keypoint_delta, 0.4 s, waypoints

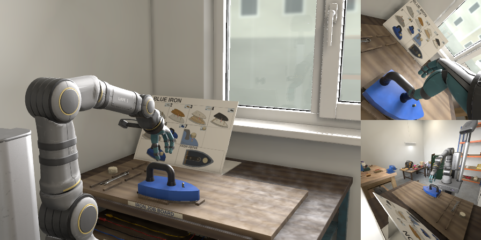R -58 340 1190, 6 99 13, 49 -15 86, 46, tips 13 11 105, 17 69 105, 4 69 105. Base. Camera 498, 0 19 98, 100 1 0

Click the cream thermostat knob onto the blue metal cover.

R416488617505496482471507488t499499500i500500500m500500500
